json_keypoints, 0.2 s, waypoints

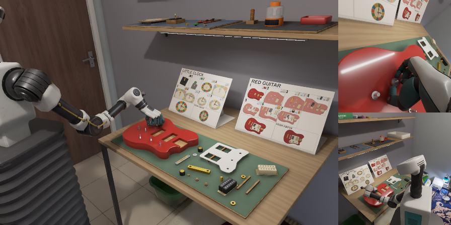R 568 -338 831, -1 0 -100, 18 -98 0, 12, tips 17 28 107, 17 66 108, 6 43 74, -10 40 64, -21 39 59. Base. Camera -558 -1007 1504, 81 42 -41, 42 -90 -8
{"arm": {"points": [568.9, -337.8, 950.9, 565.1, -322.3, 830.9, 571.0, -353.7, 830.9], "thumb": [17.2, 28.0, 106.6], "index": [17.2, 66.4, 108.3], "middle": [6.4, 43.4, 73.6], "ring": [-9.7, 40.3, 63.5], "little": [-21.1, 38.7, 58.7]}, "base": [0.0, 0.0, 0.000]}

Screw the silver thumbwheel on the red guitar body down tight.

{"arm": {"points": [569.2, -339.9, 951.8, 554.2, -333.0, 831.8, 582.9, -347.2, 831.7], "thumb": [17.1, 28.1, 106.6], "index": [17.4, 65.7, 108.2], "middle": [6.4, 43.6, 73.8], "ring": [-9.7, 40.3, 65.5], "little": [-20.7, 38.6, 59.6]}, "base": [0.2, 0.2, 0.000]}
